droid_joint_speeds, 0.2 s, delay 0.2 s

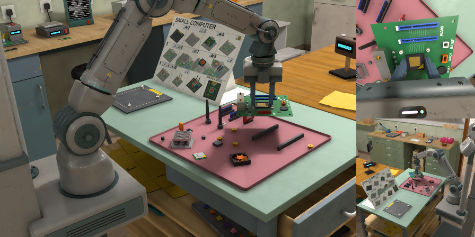R joints 3 32 -10 86 6 62 -63, 612 -95 113, 0 -1 -100, 75 -66 1, 42. Torso joints 413. Base. Camera -264 -983 626, 49 77 -41, 83 -56 -6

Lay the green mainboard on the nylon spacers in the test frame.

[-0.62, -0.18, -0.16, 0.32, 0.04, -0.14, 1.53, 0.64, 0.000, 0.000, 0.000, 0.00]
